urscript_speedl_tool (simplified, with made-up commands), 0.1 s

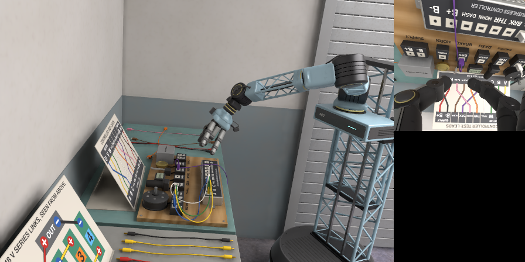R 76 602 1632, -58 81 -8, 11 -2 -99, 28, tips 0 -26 175, 30 120 162, 0 25 178, -30 124 158. Base. Camera 1612, 3 32 95, 100 -8 0

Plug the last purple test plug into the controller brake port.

speedl(in_tool([0.237, -0.044, -0.140, -0.24, 0.29, -0.48]), a=5)
rq_move(207)
set_thumb([0.000, 0.000, 0.000])
set_index([0.000, 0.000, 0.000])
set_middle([0.000, 0.000, 0.000])
set_ring([0.000, 0.013, -0.007])
set_base([0.000, 0.000, 0.00])
